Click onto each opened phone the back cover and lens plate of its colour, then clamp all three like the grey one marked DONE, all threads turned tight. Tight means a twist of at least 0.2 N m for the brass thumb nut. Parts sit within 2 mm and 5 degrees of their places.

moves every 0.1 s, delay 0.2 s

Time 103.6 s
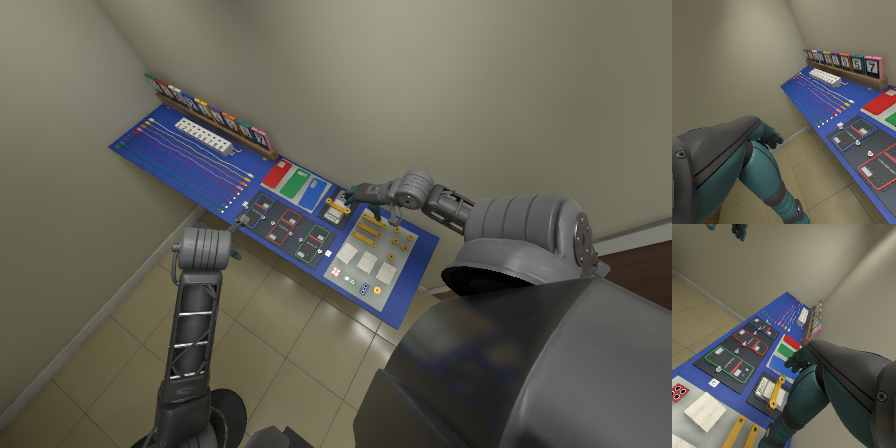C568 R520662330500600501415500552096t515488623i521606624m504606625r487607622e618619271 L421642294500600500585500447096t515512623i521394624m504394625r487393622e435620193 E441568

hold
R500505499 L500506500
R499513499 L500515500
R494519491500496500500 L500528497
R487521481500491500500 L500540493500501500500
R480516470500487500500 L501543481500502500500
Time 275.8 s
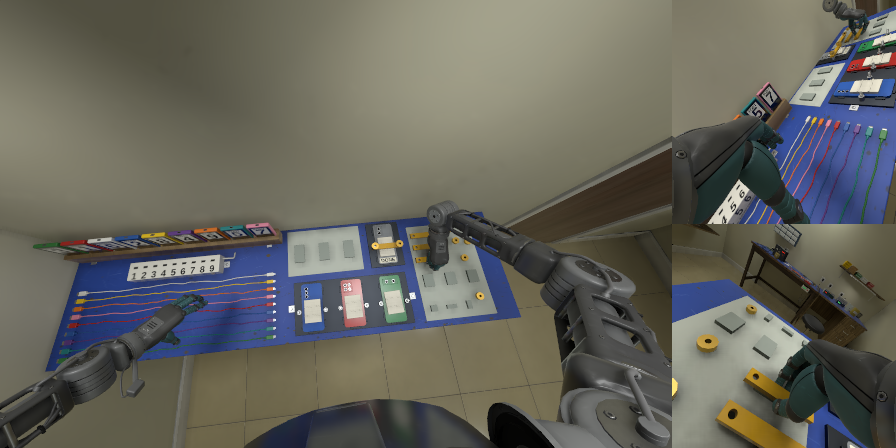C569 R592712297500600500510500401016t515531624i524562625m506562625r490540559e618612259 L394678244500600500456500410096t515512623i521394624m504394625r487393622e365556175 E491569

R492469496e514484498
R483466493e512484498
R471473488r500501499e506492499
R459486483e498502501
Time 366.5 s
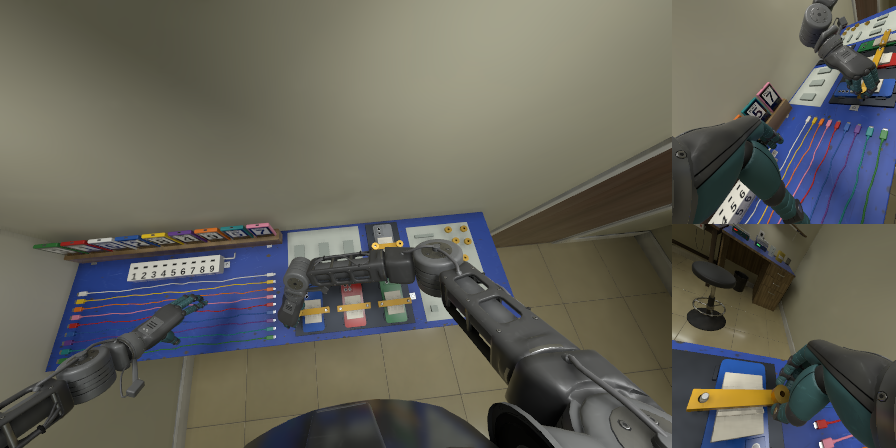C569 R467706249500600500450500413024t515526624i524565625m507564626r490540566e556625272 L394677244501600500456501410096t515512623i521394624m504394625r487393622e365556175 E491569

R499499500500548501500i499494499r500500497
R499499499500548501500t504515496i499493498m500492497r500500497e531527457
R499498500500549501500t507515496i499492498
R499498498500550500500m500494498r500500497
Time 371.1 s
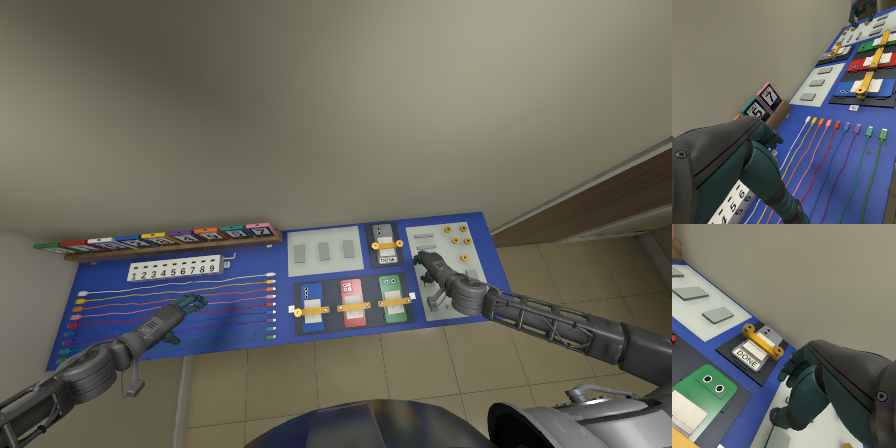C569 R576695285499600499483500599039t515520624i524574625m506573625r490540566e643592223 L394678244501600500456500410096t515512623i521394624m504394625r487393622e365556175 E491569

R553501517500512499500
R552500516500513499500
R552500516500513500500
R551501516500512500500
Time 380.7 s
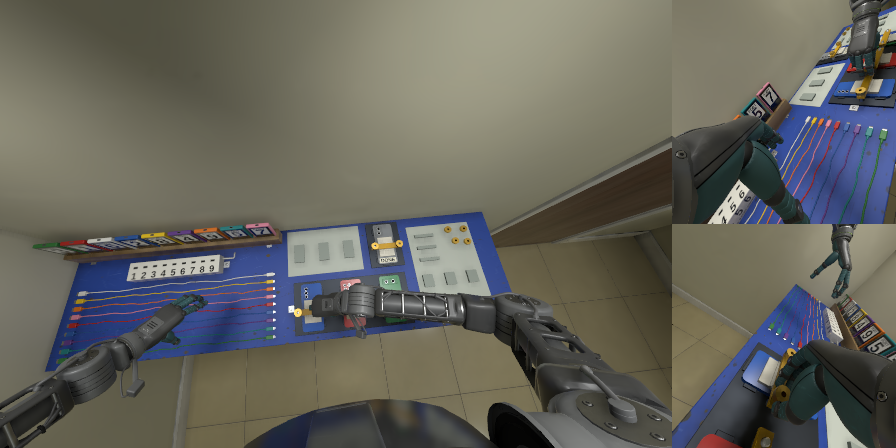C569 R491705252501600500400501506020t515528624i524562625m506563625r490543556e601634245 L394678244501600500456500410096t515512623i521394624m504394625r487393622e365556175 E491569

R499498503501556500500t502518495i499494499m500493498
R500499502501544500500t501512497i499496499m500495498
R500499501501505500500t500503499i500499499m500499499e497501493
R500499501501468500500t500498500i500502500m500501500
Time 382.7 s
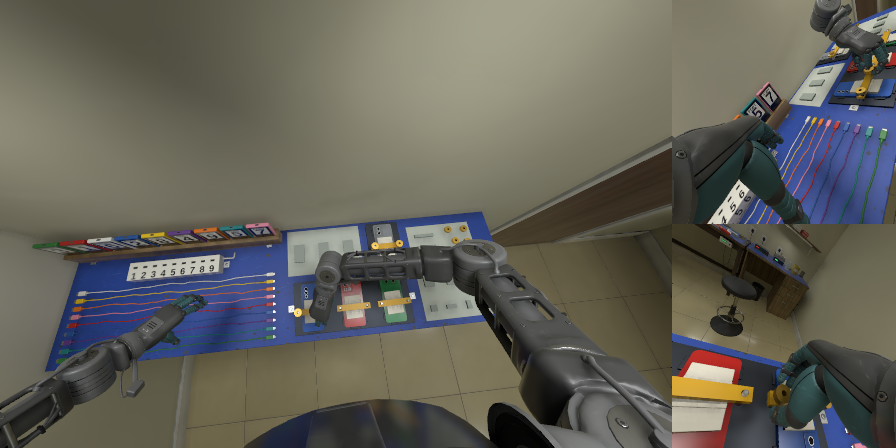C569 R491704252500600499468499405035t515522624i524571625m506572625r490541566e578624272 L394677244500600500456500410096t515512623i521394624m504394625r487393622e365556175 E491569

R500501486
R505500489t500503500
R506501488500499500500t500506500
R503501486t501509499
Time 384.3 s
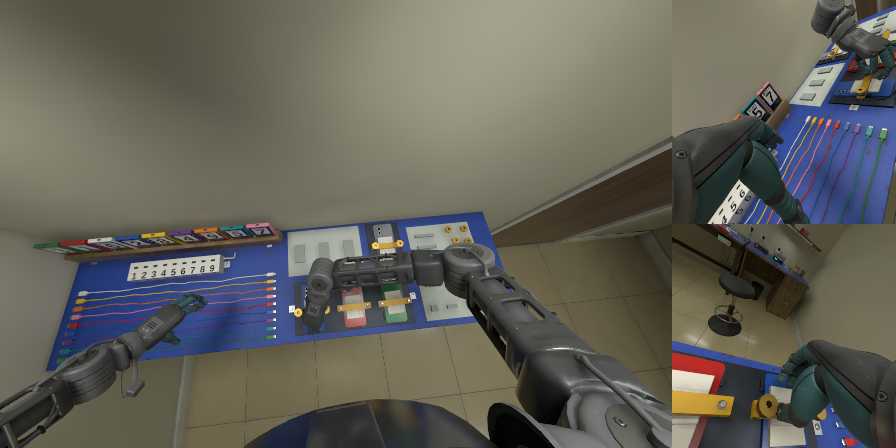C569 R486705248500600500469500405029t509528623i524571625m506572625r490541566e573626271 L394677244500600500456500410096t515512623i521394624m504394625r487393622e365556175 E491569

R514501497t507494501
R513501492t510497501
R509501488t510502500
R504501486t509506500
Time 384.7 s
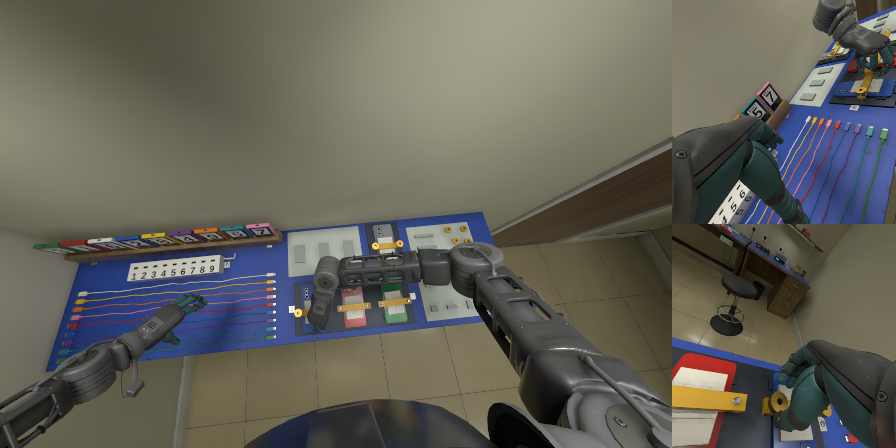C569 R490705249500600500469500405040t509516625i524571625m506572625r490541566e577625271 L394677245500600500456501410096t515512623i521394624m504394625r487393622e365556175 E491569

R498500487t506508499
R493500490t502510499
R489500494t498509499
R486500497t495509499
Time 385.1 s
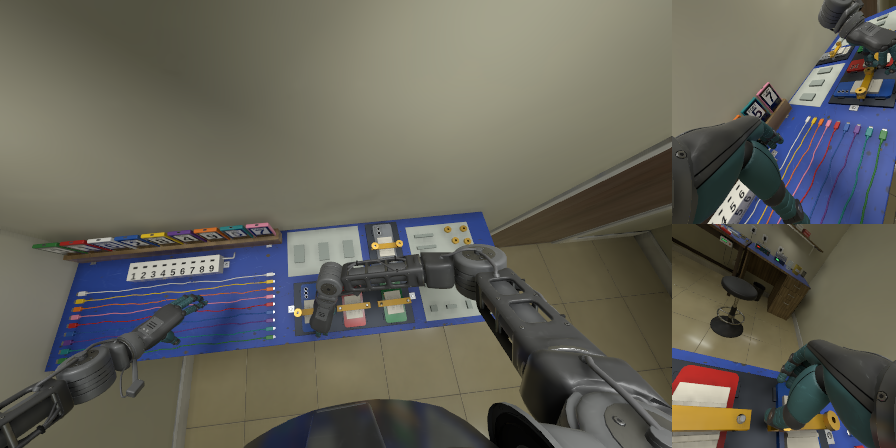C569 R492705245500600500469500405040t521517625i524571625m506572625r490541566e579626270 L394677244501600500456500410096t515512623i521394624m504394625r487393622e365556175 E491569

R485499501
R485499506t491504500
R488500512t489498501
R494500515t486493501
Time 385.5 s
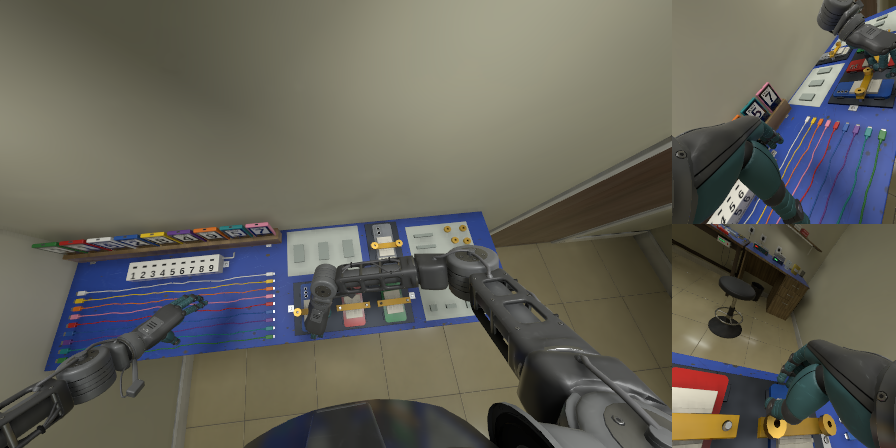C569 R488705243501600499468500405027t526530623i524571625m506572625r490541566e575627270 L394678244501600500456500410096t515512623i521394624m504394625r487393622e365556175 E491569

R502501515t487488502
R508501512t491485502
R511502507t497485502
R513501502t502489501
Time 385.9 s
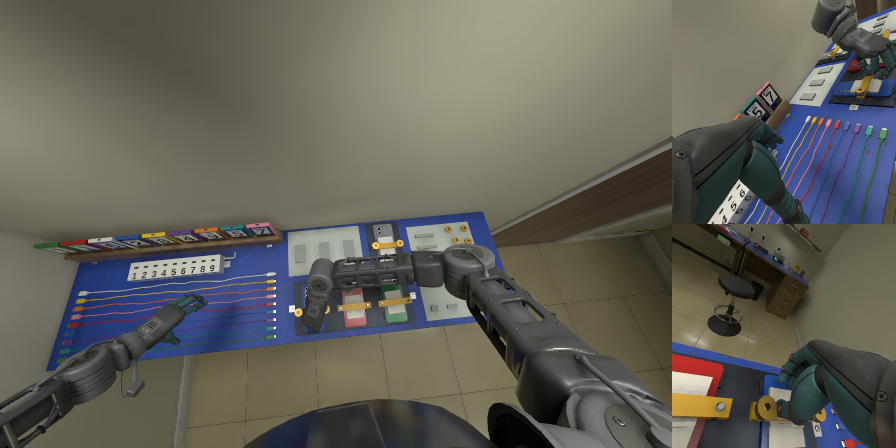C569 R486705248500600500469500405026t509531623i524571625m506572625r490541566e573626271 L394677244500600500456500410096t515512623i521394624m504394625r487393622e365556175 E491569

R513500497t505493501
R511500493t507498501
R507500490t507502501
R502500488t507506500
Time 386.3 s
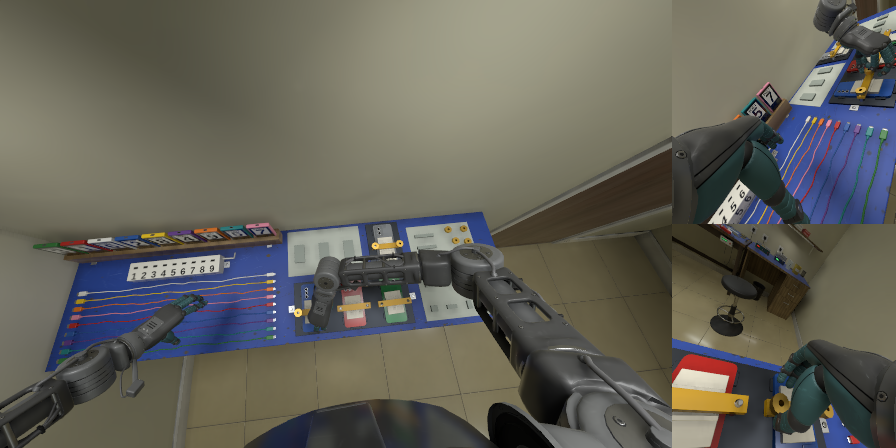C569 R491705249500600500469500405043t508514624i524571625m506572625r490541566e577626271 L394677244501600500456500410096t515512623i521394624m504394625r487393622e365556175 E491569

R497500488t506509500
R493501489t504512499e493501500
R489500492t501514499
R485500497t497515498
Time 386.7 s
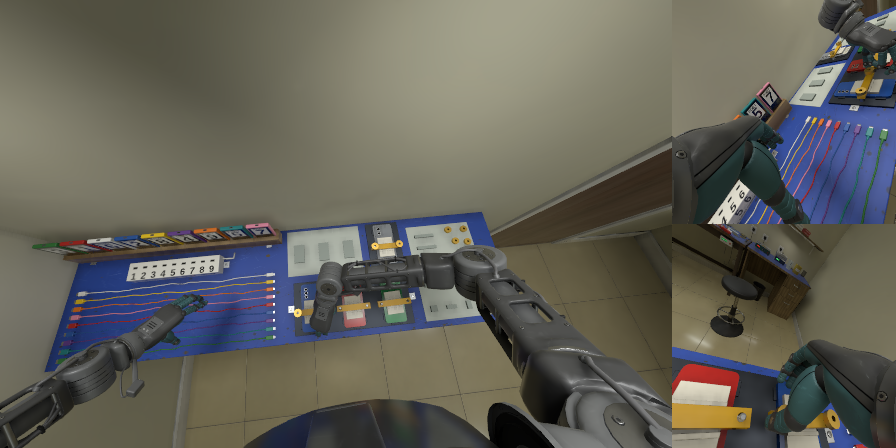C569 R492705245500600500469500405045t518511625i524571625m506572625r490541566e579626270 L394677244501600500456501410096t515512623i521394624m504394625r487393622e365556175 E491569

R483499502t493514498
R484499507500500501500t491510499
R487499511t486505499
R493500514t487496501
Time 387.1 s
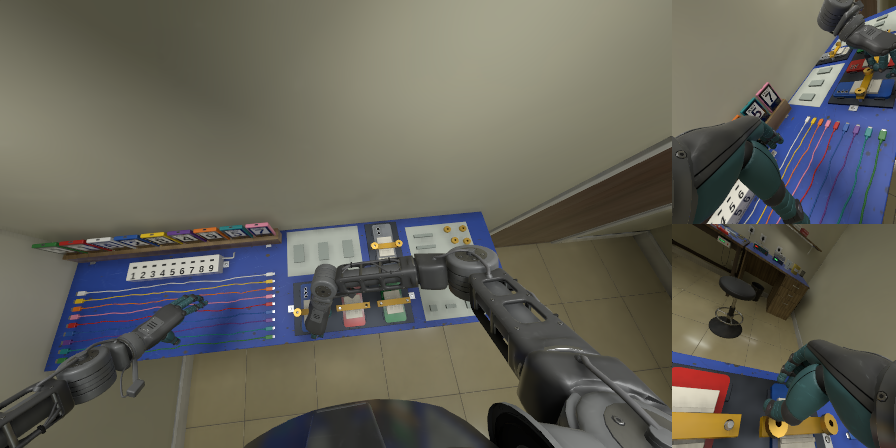C569 R488705243501600499468500405027t526529623i524571625m506572625r490541566e575627270 L394678244501600500456500410096t515512623i521394624m504394625r487393622e365556175 E491569

R502501514t490491501
R507501511t494488502
R511501508t498486502
R513501504t502486503
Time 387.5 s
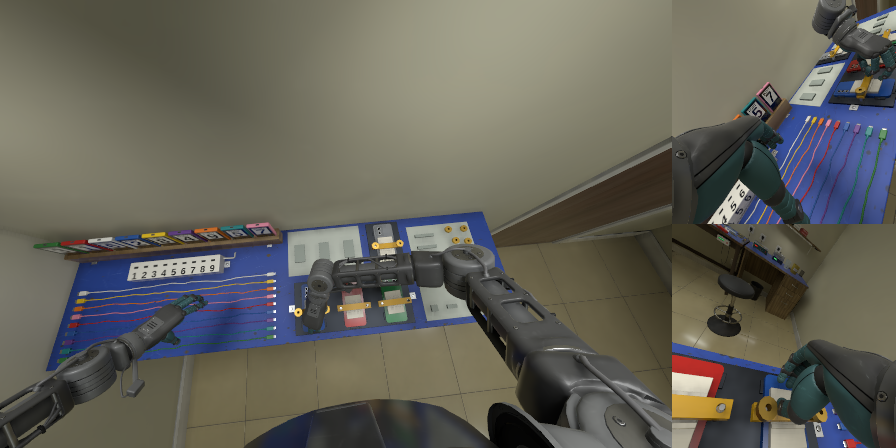C569 R486705247500600500468500405023t510534622i524571625m506572625r490541566e573626271 L394677244500600500456500410096t515512623i521394624m504394625r487393622e365556175 E491569

R514501499t506489502
R513501494t510493502
R509501490t512499501
R504501487t511504501
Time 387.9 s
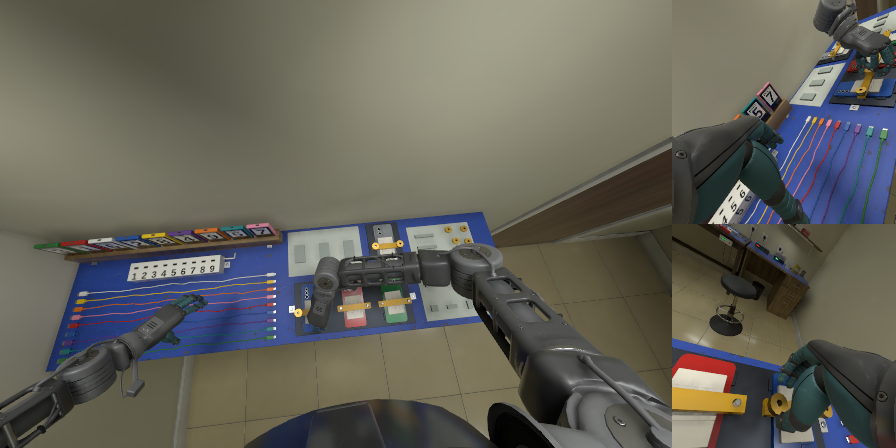C569 R490705249500600500469500405041t505516624i524571625m506572625r490541566e577626271 L394677244500600500456500410096t515512623i521394624m504394625r487393622e365556175 E491569

R498500488t509508500
R493500490t505511500
R489500494t501511499
R486500497t497511499
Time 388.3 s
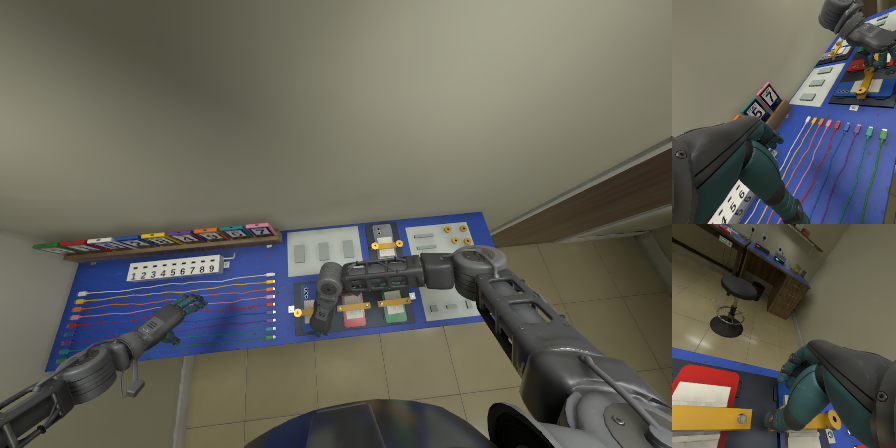C569 R492705245500600500468500405043t520514625i524571625m506572625r490541566e579626270 L394678244501600500456500410096t515512623i521394624m504394625r487393622e365556175 E491569

R485500501t494509499
R485499506t493507499
R488499512t490502500
R493500515t488496501
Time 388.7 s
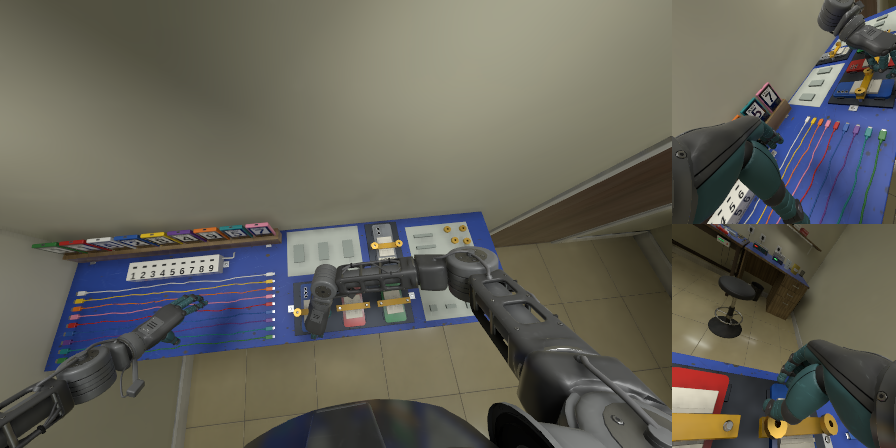C569 R488706243501600499468500405029t527528624i524571625m506572625r490541566e575627270 L394678244501600500456500410096t515512623i521394624m504394625r487393622e365556175 E491569

R501501515t486490501
R506501514t488485502
R511502510t492482502
R514502507t498483503i500499501m500498500
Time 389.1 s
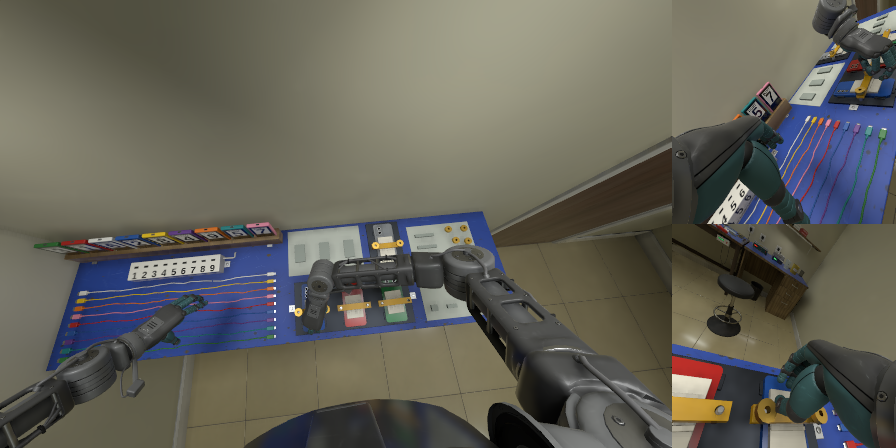C569 R486705247500600500468500405021t512536621i524571625m506572625r490541566e573627270 L394677244500600500456500410096t515512623i521394624m504394625r487393622e365556175 E491569

R512502508t503488502i500499500e508495504
R508501511500497500500t509498502i500501500m501500500
R503500510500479500500t508510499i500498499m500499499
R500499504500460500500t506517498i499496499m500496499r500500498
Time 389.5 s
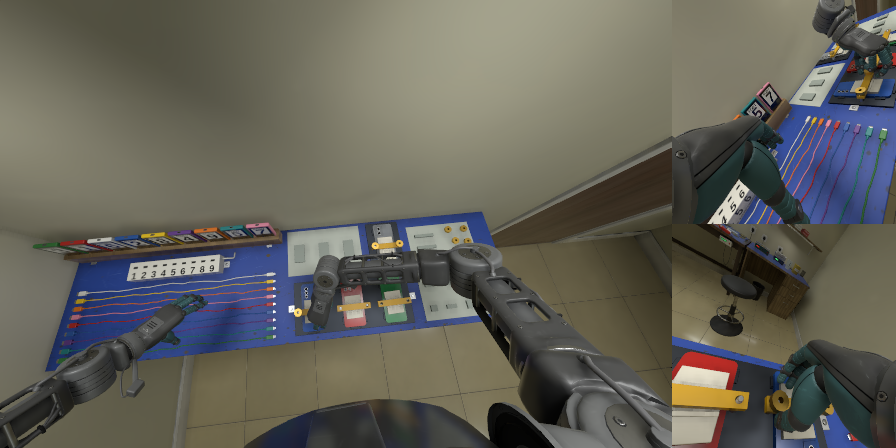C569 R490706250500600500469500405038t508517624i524570625m506570625r490541566e576626271 L394678244501600500456500410096t515512623i521394624m504394625r487393622e365556175 E491569

R498499501500450500500t503503500i500501500m499500500r500500501
R499500500500447500500t502505499i500498500m500497500r500500499
R500500500500447500500t500496501i501501501m500501501r500500501e452489504
R500500500500451500500
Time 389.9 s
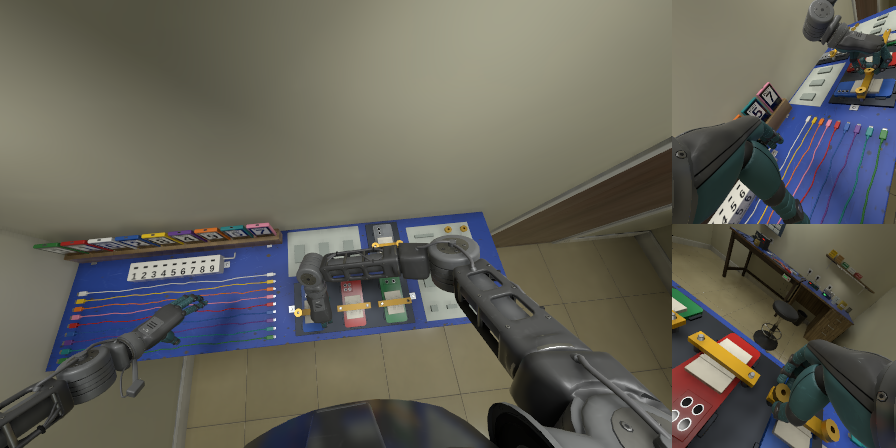C569 R491706252500600500525500403027t515527624i523569625m506569625r490540565e564623275 L394677244500600500456500410096t515512623i521394624m504394625r487393622e365556175 E491569

R500499500500469499500
R500500500500488499500
hold
hold
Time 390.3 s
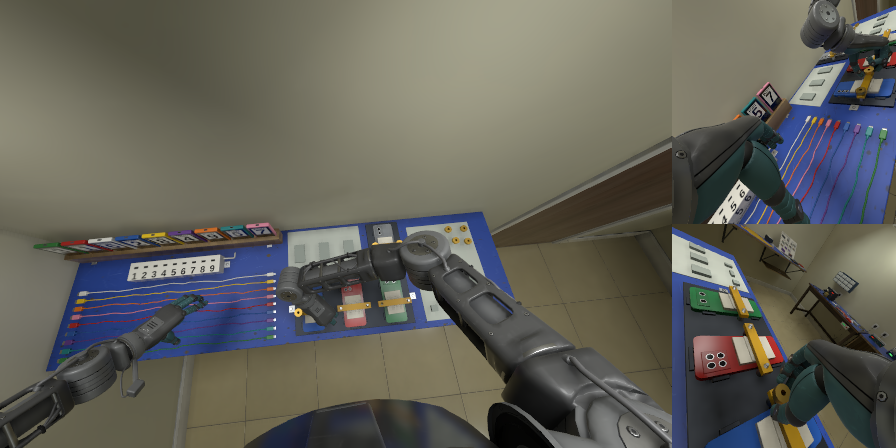C569 R491706252500600499573500432030t515525624i524569626m506569625r490541566e549620275 L394678244500600500456500410096t515512623i521394624m504394625r487393622e365556175 E491569

R501498498496500495500t500498500i500502500m500502500e494505494
R502496496491500489500e488511486
R502496495488500487500e485513482
R504497496488500488500m500501500e485512482
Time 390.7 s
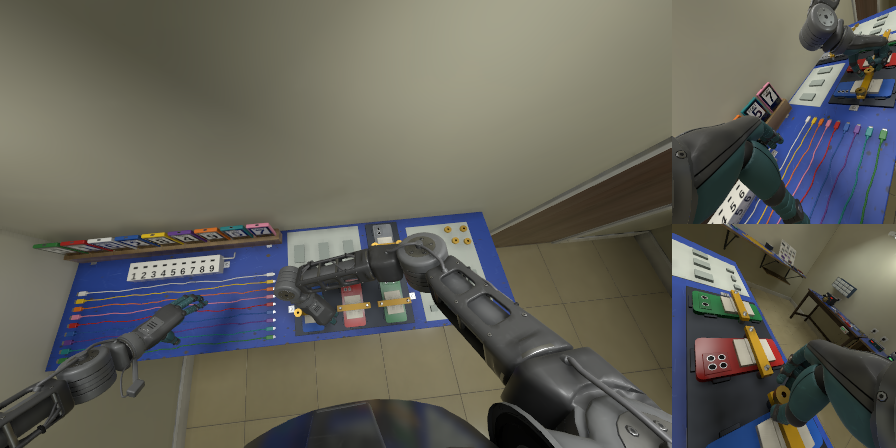C569 R491705252505600496573493432031t515524625i524570626m506570625r490541566e547620275 L394678244501600500456500410096t515512623i521394624m504394625r487393622e365556175 E491569

R507498499492500492500e495509488
R511499501e506506496
R513501500t501507499e512504501
R514501498t502510499e513503502
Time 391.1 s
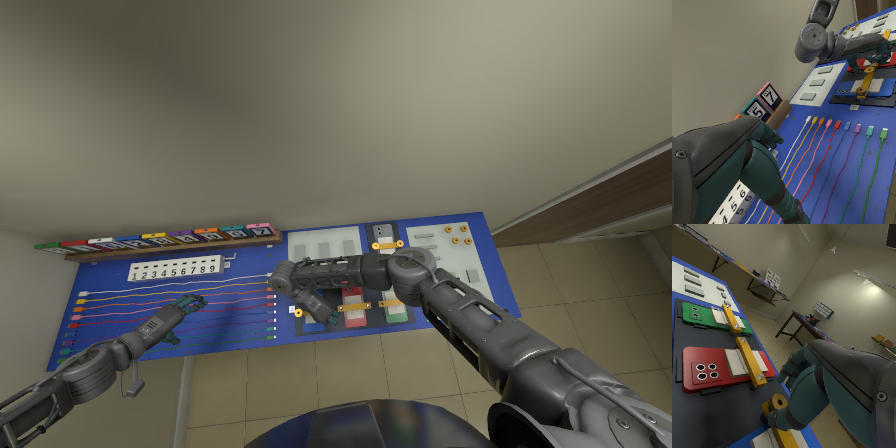C569 R493704251519597482571474434041t514516625i524571626m506571625r490541566e542625268 L394677244500600500456500410096t515512623i521394624m504394625r487393622e365556175 E491569

R511502493t502513499
R507501488t500514498
R501501485t498514498
R496500484t495511498e499506492
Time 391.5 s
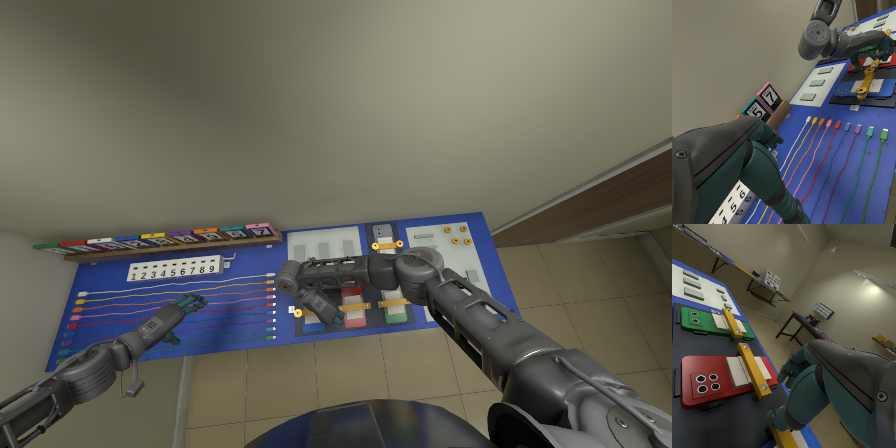C569 R498704250519597482570474434039t519517625i524571626m506571625r490541566e547626268 L394677245501600500456501410096t515512623i521394624m504394625r487393622e365556175 E491569

R491500486t492507499
R487500490t491501500
R487501497t492495501
R489501502t495491501
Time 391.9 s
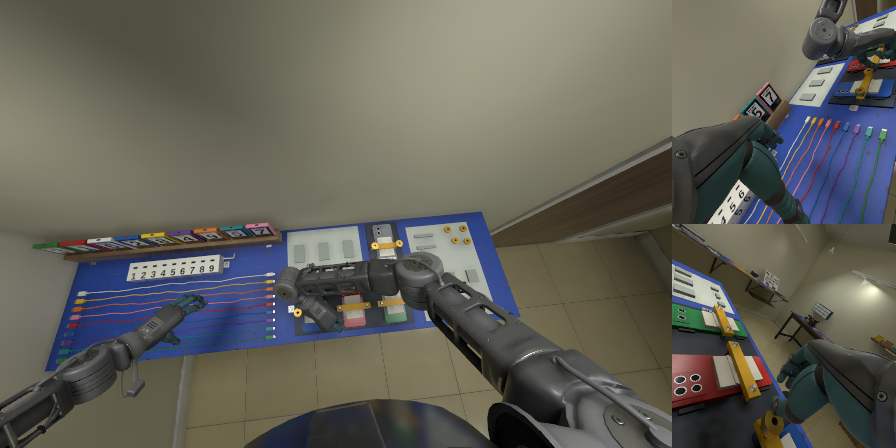C569 R496704245519596482570473434023t517534622i524571626m506571625r490541566e547628266 L394678244501600500456500410096t515512623i521394624m504394625r487393622e365556175 E491569

R492501506t497489502
R495501510t500489502
R499500513t502489502
R503501513502500501500t504490501
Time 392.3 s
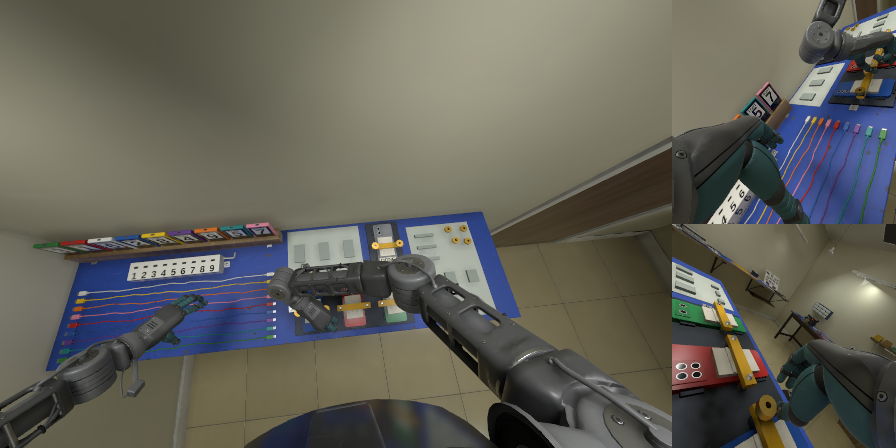C569 R492704246519596482571474434027t510529623i524571626m506571625r490541566e542628265 L394678244500600500456500410096t515512623i521394624m504394625r487393622e365556175 E491569

R503502511506500505500t506493501
R501504507510501510500t508498501i500499500m500499500
R499504504512501512500t508501501e524503506
R498503502511500512500t503504500
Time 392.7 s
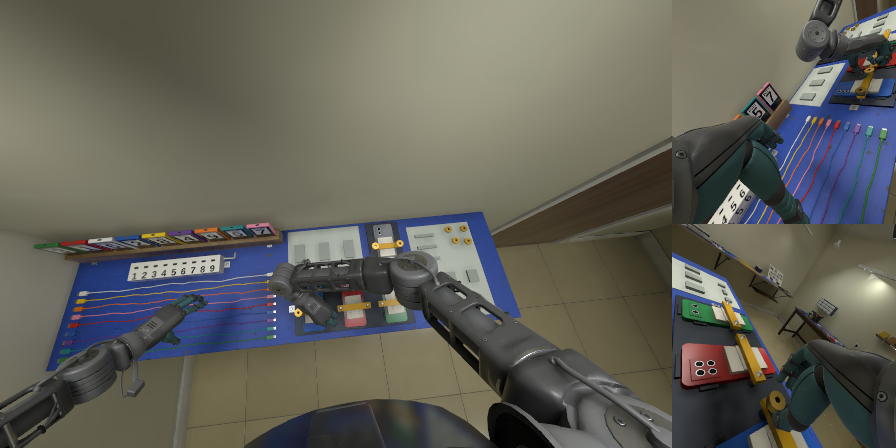C569 R492705250514598487572481433039t512518624i524571626m506571625r490541566e543627266 L394678244500600500456500410096t515512623i521394624m504394625r487393622e365556175 E491569

R498502501507500508500t500505500
hold
hold
hold
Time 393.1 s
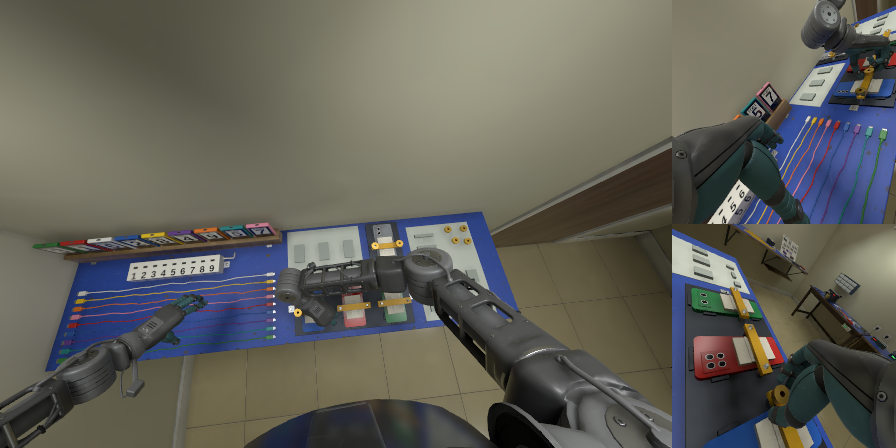C569 R491706252500600500573500432034t516522625i524570626m506570625r490541566e551627268 L394677244501600500456500410096t515512623i521394624m504394625r487393622e365556175 E491569

R501500499t500506500i500494500m500495500
R501500499500503500500
R500500499500521500500t500506500i499494500m500495500
R499500499500541500500t500503499i499499499m500499499
R501500499500552500500t500507498i499497499m500498499r500500499
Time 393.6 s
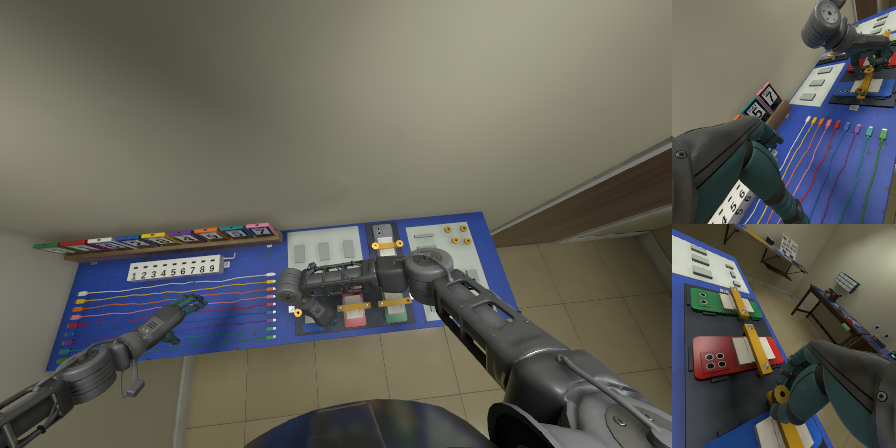C569 R491706252500600500572500430026t515526625i524566626m506567626r490541566e552628268 L394677244500600500456500410096t515512623i521394624m504394625r487393622e365556175 E491569

R500500500500553500500t502513496i499494498m500496498r500500497
R500500500500553500500t503518495i499492498m500493498
R500500499500554500500r500500497
R500500499500554500500t504517495i499491497r500500497
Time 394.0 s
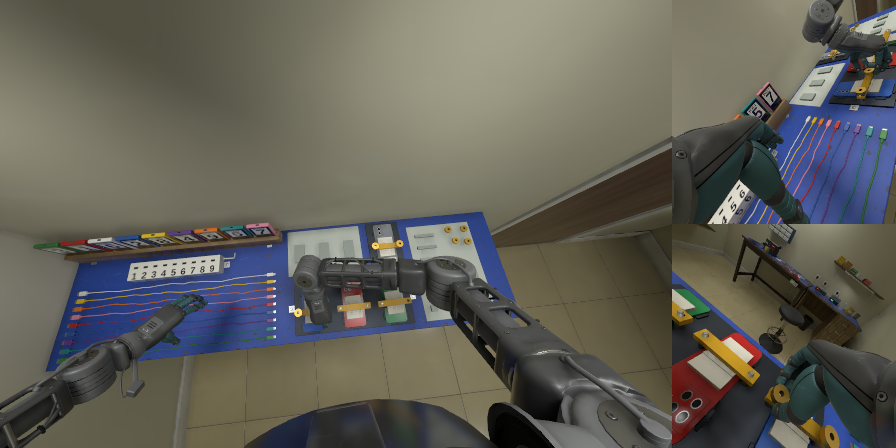C569 R490706252500600500513500401021t513528624i523564625m506564624r490541565e567632264 L394677244501600500456500410096t515512623i521394624m504394625r487393622e365556175 E491569

R500500499500554500500i499492498
R500500499500553501500r500500497
R500499499500553501500r500501497
R499499498500554501500
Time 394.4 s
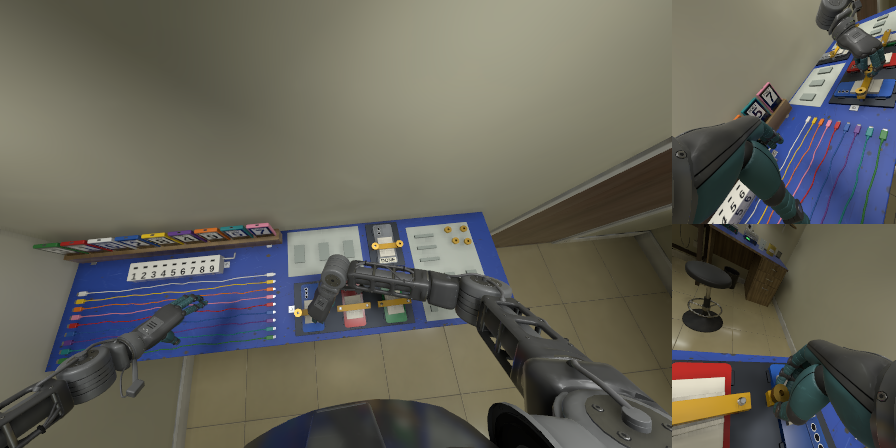C569 R490706252501600500440501420018t513529624i524563625m506561624r490541561e585636254 L394677244501600500456501410096t515512623i521394624m504394625r487393622e365556175 E491569

R499499498500554500500
R498499498500553500500i498491497r500501498
R497499499501553501500e495513419
R496498499501554501500
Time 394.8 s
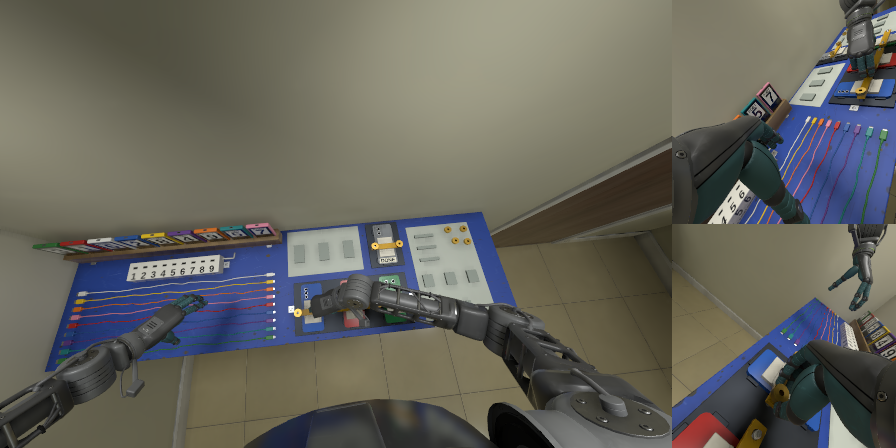C569 R491706253501600499401501485018t512529624i524564625m506562624r490542558e598639235 L394678244501600500456501410096t515512623i521394624m504394625r487393622e365556175 E491569

R496498499501554500500t507517495r500501499
R496498500501554500500
R498498501501547500500t508514497i499495499m500497499
R498498500501510500500t503505500i500499500m500499500
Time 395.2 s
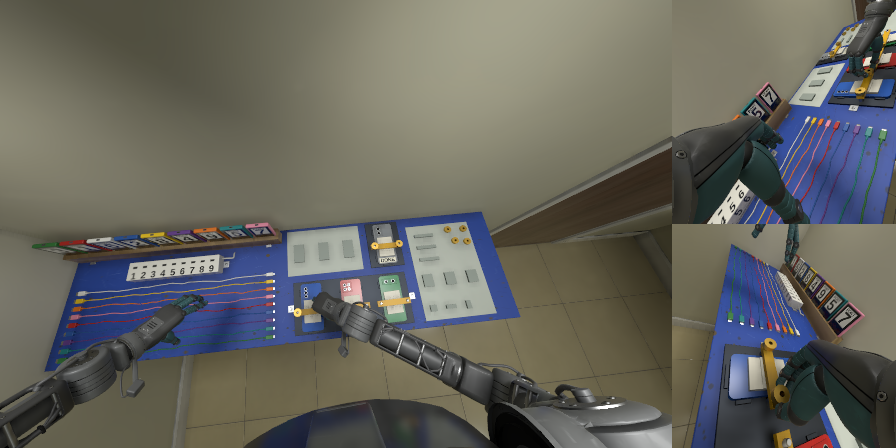C569 R491706253500600499419501558018t510528624i523562625m506561624r490543556e591643201 L394678244501600500456500410096t515512623i521394624m504394625r487393622e365556175 E491569

R499498500502470500500t505504500i500502500m500500501r500497510
R499499501501448500500t506511498i500499500m500497499r500497509
R498500500500443500500t504518495i499494498m500494498r500499504
R498500501500443500500t500519494i499492498m500493497r500500497
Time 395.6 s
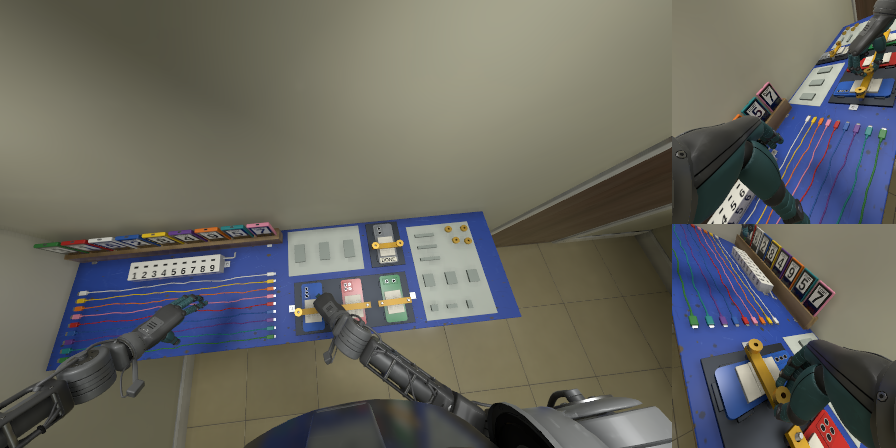C569 R491706253500600500430500571021t512527625i523562625m506563625r490542557e586642191 L394678244501600500456500410096t515512623i521394624m504394625r487393622e365556175 E491569

R499499502500450501500t497519494i499494498r500500497
R499499502500488501500t494518494r500500497
R497499502500529501500t493518494r500501497
R496499502500551500500t492518494
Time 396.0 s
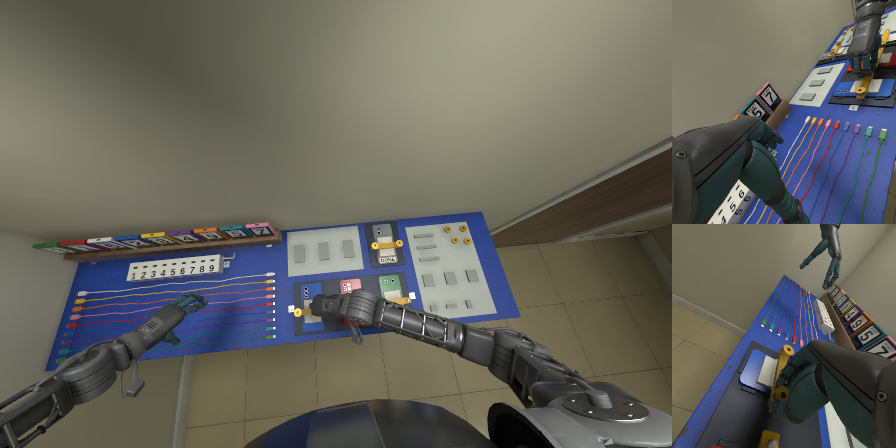C569 R491706252501600500400501502019t519528624i523561625m506562625r490541561e599640229 L394678244501600500456500410096t515512623i521394624m504394625r487393622e365556175 E491569

R497498505501556500500
R498498506501557500500t500518495i500498500m499491497r500501498
R500498505501553499500t503514497m499493498
R500498504502534499500t503504500i500499500m500498500r500501500
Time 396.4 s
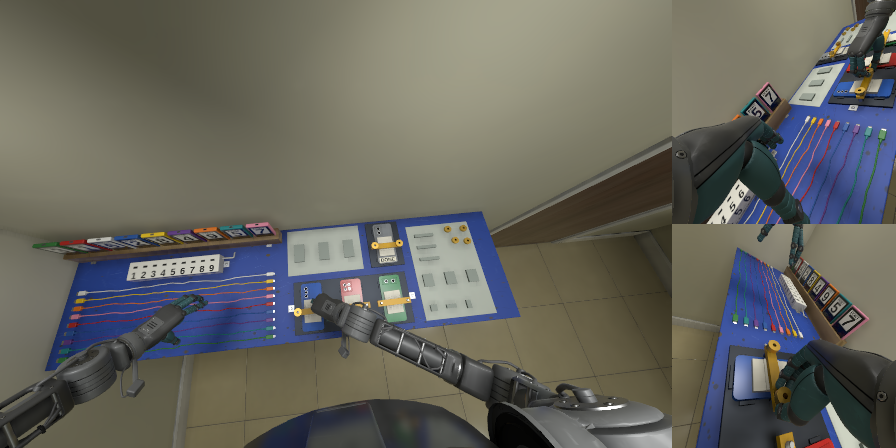C569 R491706252500600499417501556019t509528624i523560624m507564625r490541558e592643203 L394678244501600500456500410096t515512623i521394624m504394625r487393622e365556175 E491569

R500498503502514499500t504498501i499501500m501502500r500499501
R500499502t504496500i499503499m501504499
R499499501t503495500i500504500m500507500
Ri500503500m500505500
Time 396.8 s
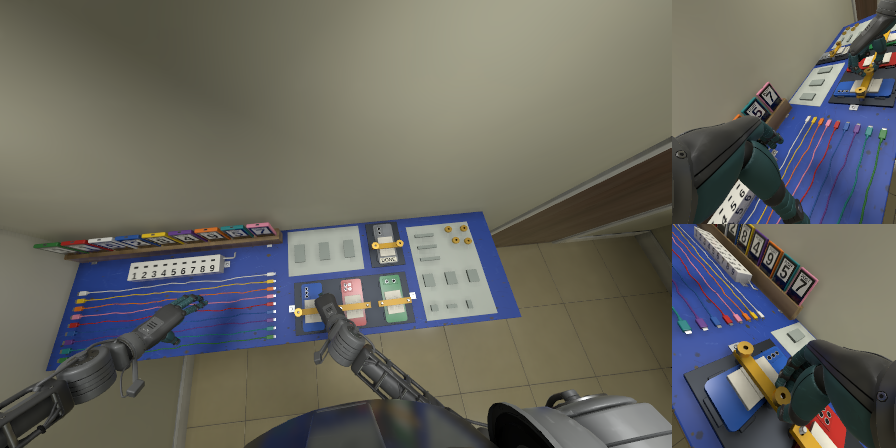C569 R491706253500600500455500589020t506527624i524561625m507563625r490542557e576639180 L394677244500600500456500410096t515512623i521394624m504394625r487393622e365556175 E491569

hold
Rt502500500i500502500r500500502
Rt503501500i500503500r500499505
Rt504501500i500504500m499500500r500499506
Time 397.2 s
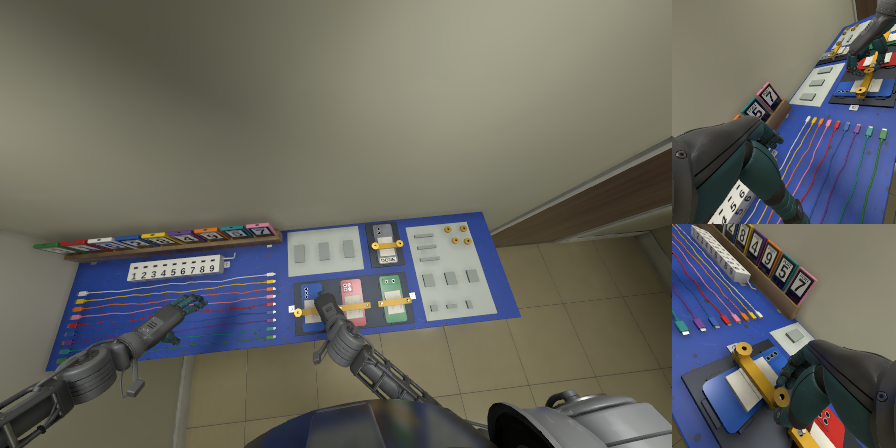C569 R491706253500600500455500589030t509522624i523565625m507570625r490541558e575639179 L394678244500600500456500410096t515512623i521394624m504394625r487393622e365556175 E491569

Rt504501500r500499505
Rr500500503
hold
R500499500
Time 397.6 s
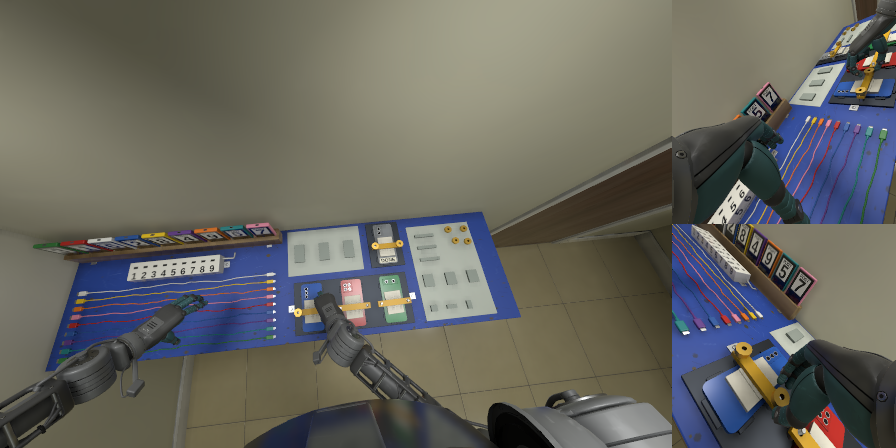C569 R491706253500600500455500589031t513523624i523568625m506570625r490540563e575639179 L394678244500600500456500410096t515512623i521394624m504394625r487393622e365556175 E491569

R500493500e506502506
R501485501e512504512
R505478503500501500500e516504514
R509476504500502500500t500497500i501504500m500504500r500500501e517502514
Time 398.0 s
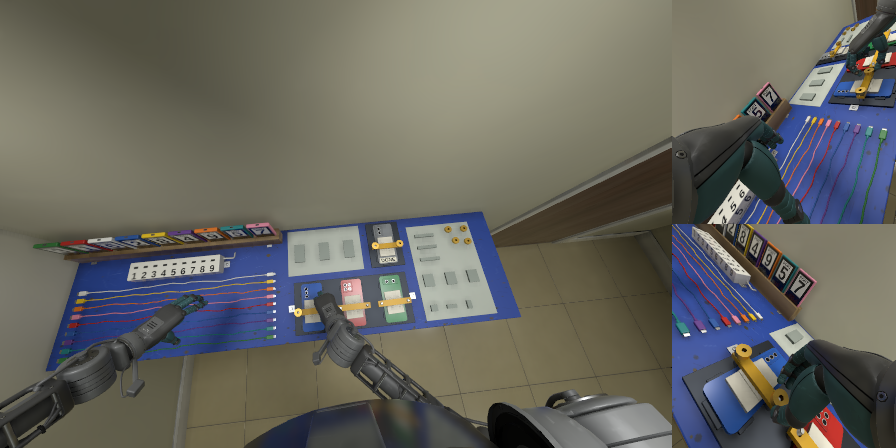C569 R491704253500600500455500589031t514523624i523569625m506570625r490540565e576640180 L394677244500600500456500410096t515512623i521394624m504394625r487393622e365556175 E491569

R518482508500503500500e519499509
R528490515500505500500e520497505
R539497520499507500500
R546499523499508500500
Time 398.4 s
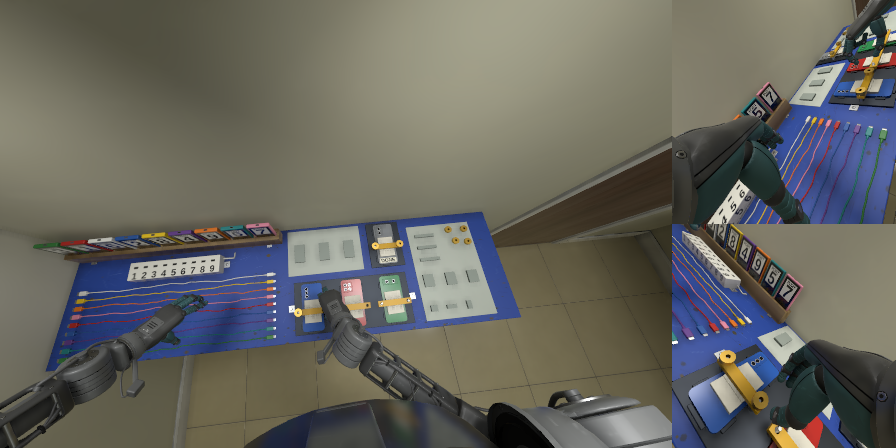C569 R497695256500600500458500591037t514521624i524572625m506573625r490540566e583641185 L394678244500600500456500410096t515512623i521394624m504394625r487393622e365556175 E491569

R549500525500508499500
R550501525500508499500
R550501525500509500500
R550500525500509500500
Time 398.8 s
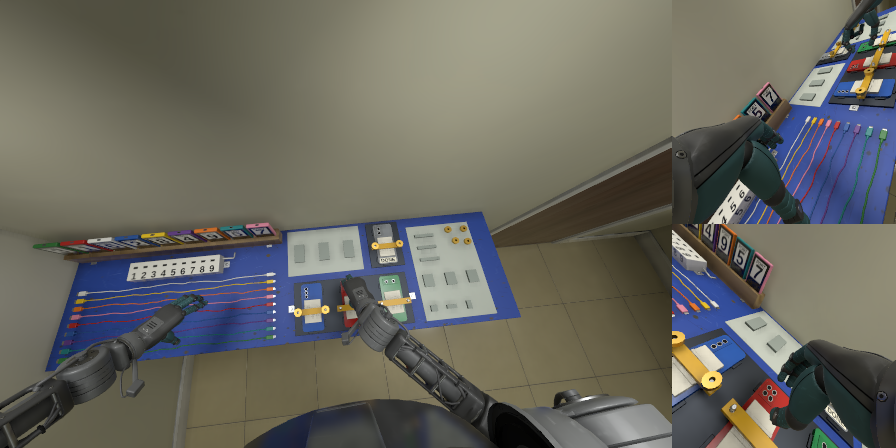C569 R516694265500600500469500595038t514521624i524573625m506574625r490540566e594638186 L394677244501600500456500410096t515512623i521394624m504394625r487393622e365556175 E491569

R549500525500509500500
R549500525500509499500e525488508
R550501525500509499500
R550501525500508500500
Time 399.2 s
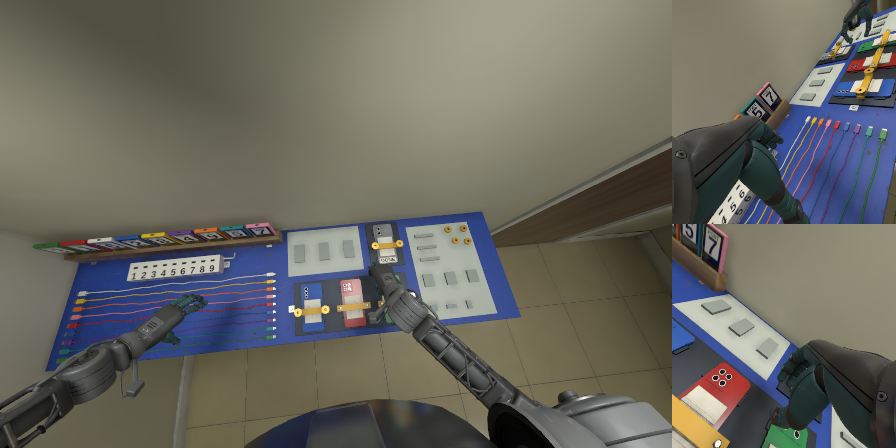C569 R537694276500600499481501598038t514521624i524573625m506574625r490540566e604633188 L394677244501600500456500410096t515512623i521394624m504394625r487393622e365556175 E491569

R550501525500508500500
R550500525501509499500
R549500525501509499500
R549500525500509500500
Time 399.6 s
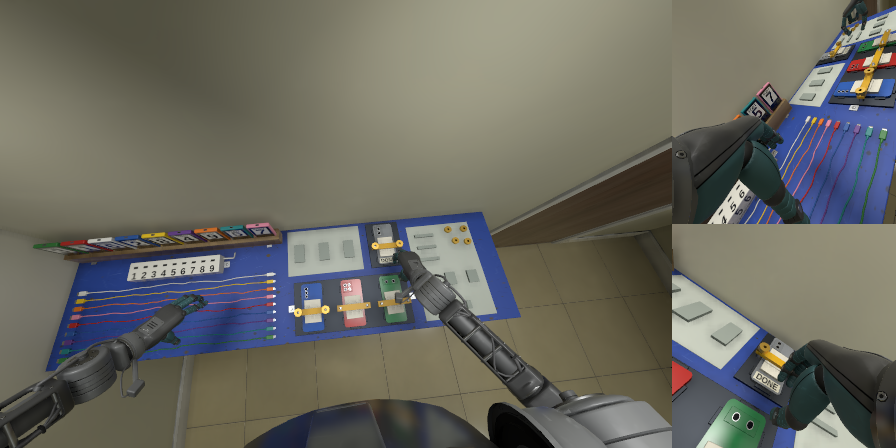C569 R558695286500600499493501600038t514521624i524573625m506574625r490540566e614628192 L394678244501600500456500410096t515512623i521394624m504394625r487393622e365556175 E491569

R550500525500508500500e517489512
R550500525500508499500e516489513
R550500525500509499500e513491513
R549500525500509500500
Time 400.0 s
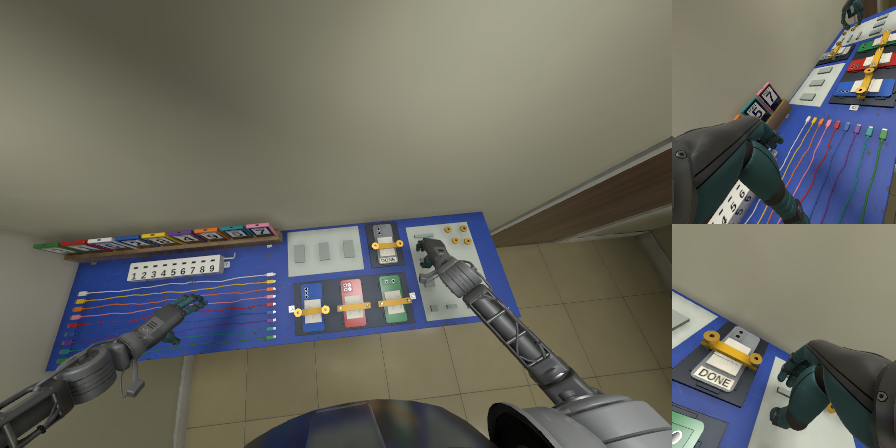C569 R579695297500600500506500600038t514521624i524573625m506574625r490540566e621623195 L394678244501600500456501410096t515512623i521394624m504394625r487393622e365556175 E491569

R549500525500509500500
R549500525500508500500
R548501524500508499500
R546504523501508499500
